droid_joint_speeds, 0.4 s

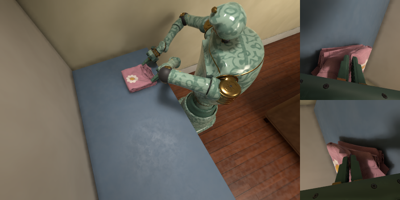R joints 65 58 -84 117 23 -42 -17, 549 -172 70, 73 40 -55, -47 -28 -84, 6. L joints 97 -16 -124 94 102 -134 107, 462 -17 69, 73 42 -54, 48 26 84, 7. Torso joints 272. Base. Camera 415 619 971, 6 -46 -89, -100 -8 -2

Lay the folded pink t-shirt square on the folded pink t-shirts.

[-0.10, 0.03, 0.05, 0.02, -0.18, 0.06, 0.08, 0.94, -0.09, 0.00, 0.02, -0.01, 0.03, -0.18, 0.12, 0.94, 0.000, 0.000, 0.000, 0.000]
